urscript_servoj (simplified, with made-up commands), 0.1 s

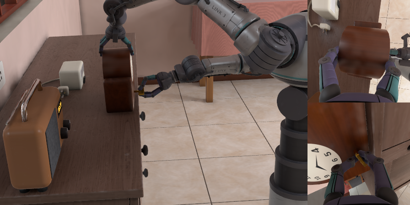R joints 53 -5 112 63 20 25 36, 445 169 37, 62 71 -33, -33 -15 -93, 1, tips 0 -5 94, 8 4 96, -8 10 98. L joints 129 3 -17 59 35 -55 18, 495 223 162, 38 -21 -90, -68 -72 -11, 77, tips 0 52 94, 8 -36 98, -8 -36 98. Torso joints 254. Camera -497 1123 539, 63 -68 -38, -74 -67 -4
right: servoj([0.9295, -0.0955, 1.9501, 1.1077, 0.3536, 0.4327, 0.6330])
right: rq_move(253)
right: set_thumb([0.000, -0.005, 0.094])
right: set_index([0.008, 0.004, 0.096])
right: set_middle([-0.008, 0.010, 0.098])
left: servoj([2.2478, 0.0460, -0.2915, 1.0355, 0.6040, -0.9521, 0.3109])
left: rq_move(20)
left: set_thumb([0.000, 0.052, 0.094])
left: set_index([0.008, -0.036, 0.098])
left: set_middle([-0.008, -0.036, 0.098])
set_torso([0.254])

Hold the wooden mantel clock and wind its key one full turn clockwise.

right: servoj([0.8830, -0.1194, 2.0344, 1.0968, 0.4010, 0.4518, 0.7340])
right: rq_move(255)
right: set_thumb([0.000, 0.016, 0.080])
right: set_index([0.008, -0.011, 0.088])
right: set_middle([-0.008, -0.020, 0.077])
left: servoj([2.2322, 0.0452, -0.2933, 1.0116, 0.6053, -0.9582, 0.3252])
left: rq_move(67)
left: set_thumb([0.000, 0.022, 0.100])
left: set_index([0.008, -0.012, 0.097])
left: set_middle([-0.008, -0.012, 0.097])
